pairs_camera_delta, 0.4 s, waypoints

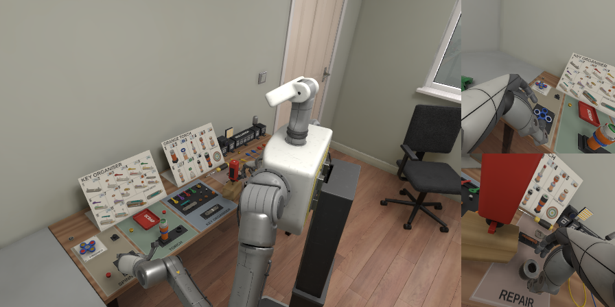R 104 151 1818, -5 85 53, -60 -45 66, 57, tips 13 15 134, 25 87 135, 7 87 135, -11 44 71. L -368 397 1213, -2 14 99, 100 5 1, 24, tips 15 -23 122, 17 -79 124, 7 -47 80, -11 -43 71. Base. Camera 1152, 5 -84 -53

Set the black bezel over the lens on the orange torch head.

R: position x=-4 y=+26 z=+15 rotation rx=+0.6 ry=+0.1 rz=+0.0 grip=+1 thumb thumb_x=+0 thumb_y=+0 thumb_z=+0 index index_x=+0 index_y=+0 index_z=+0 middle middle_x=+0 middle_y=+0 middle_z=+0 ring ring_x=+0 ring_y=+0 ring_z=+1 | L: position x=+0 y=+0 z=+0 grip=-1 thumb thumb_x=+0 thumb_y=+1 thumb_z=+0 index index_x=+0 index_y=+0 index_z=+0 middle middle_x=+0 middle_y=+0 middle_z=+0 ring ring_x=+0 ring_y=+0 ring_z=-1 | base forward=+0 left=+0 turn_left=+0.0
